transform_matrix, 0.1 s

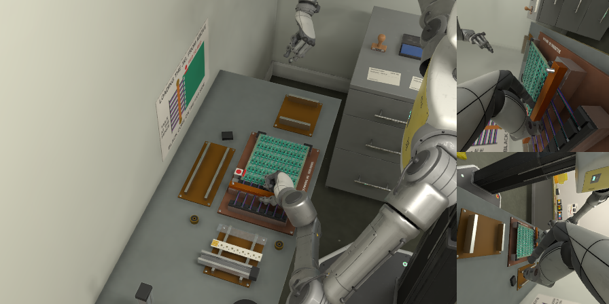R 513 -426 211, 48 43 -76, -67 74 0, 3, tips 16 37 135, 17 65 136, 7 47 80, -11 43 71. L 473 38 52, 65 -11 -75, 4 99 -11, 16, tips 15 -28 134, 16 -73 136, 7 -47 79, -11 -43 71. Base. Camera 318 1043 1465, 17 -62 -77, -96 -28 1
right matrix: -0.567 -0.669 0.481 0.513 -0.514 0.744 0.428 -0.426 -0.644 -0.005 -0.765 0.211; gripper: 0.003; thumb: 0.016 0.037 0.135; index: 0.017 0.065 0.136; middle: 0.007 0.047 0.080; ring: -0.011 0.043 0.071
left matrix: -0.761 0.039 0.647 0.473 -0.040 0.993 -0.107 0.038 -0.647 -0.107 -0.755 0.052; gripper: 0.016; thumb: 0.015 -0.028 0.134; index: 0.016 -0.073 0.136; middle: 0.007 -0.047 0.079; ring: -0.011 -0.043 0.071
base: 0.000 0.000 0.000

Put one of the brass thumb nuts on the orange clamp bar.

right matrix: -0.567 -0.669 0.481 0.513 -0.514 0.744 0.428 -0.426 -0.644 -0.004 -0.765 0.211; middle: 0.006 0.047 0.079; ring: -0.011 0.043 0.070
left matrix: -0.761 0.039 0.647 0.472 -0.040 0.993 -0.107 0.038 -0.647 -0.107 -0.755 0.065; gripper: 0.023; thumb: 0.014 -0.023 0.134; index: 0.016 -0.078 0.136; middle: 0.007 -0.047 0.081; ring: -0.011 -0.043 0.072
